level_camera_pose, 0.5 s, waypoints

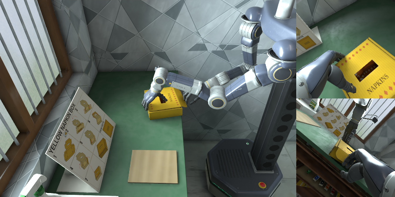R 192 894 1084, -46 88 -6, -88 -47 -12, 15, tips 15 30 124, 21 61 125, 4 60 124, -13 64 121, -28 65 109. L -4 851 1038, 37 90 23, 93 -36 -8, 96, tips 15 12 123, 21 -109 123, 4 -108 125, -12 -107 122, -27 -103 103. Base. Camera 1730, -4 62 79, 100 6 0
R548724521454588494412453488015t500500500i500500500m500500500r500500500l500500500 L499713510537590523593464492096t500500500i500500500m500500500r500500500l500500500 B500500500

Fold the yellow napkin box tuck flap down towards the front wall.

R543715520452587493414451488022i499505501m500510503r500501500l500499500 L499712510541588522591460492092t500499501i500507503m500504501l500499499
